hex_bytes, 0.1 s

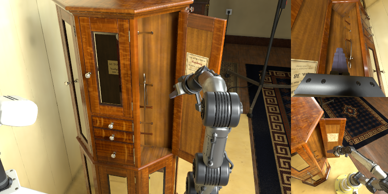R 100 585 965, -34 67 66, -91 -4 -42, 0. Camera 1725, -1 52 85, 100 1 0

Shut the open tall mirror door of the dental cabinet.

83E7487438B7819883FF0
